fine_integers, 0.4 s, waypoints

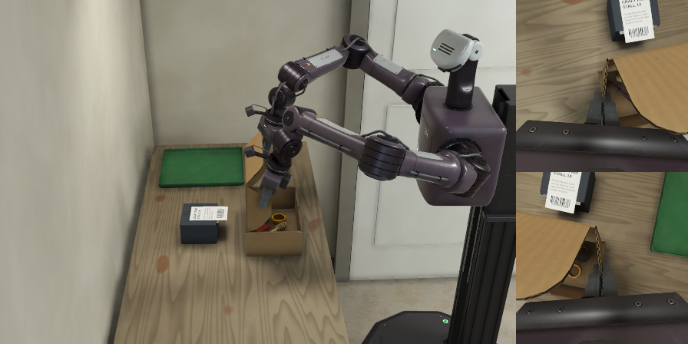R 609 -138 195, 30 10 -95, 32 -95 0, 2. L 598 126 197, 30 -7 -95, -23 -97 0, 2. Base. Camera 555 1724 1241, 3 -86 -51, -100 -3 -1
60899,-13834,19546,-30105,-5026,-4821,226,59821,12588,19665,30482,-3544,4893,225,0,0,0

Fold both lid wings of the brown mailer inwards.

60315,-12264,19394,-30833,-585,-5338,12,59272,10979,19501,31054,1047,5515,37,6,-14,5
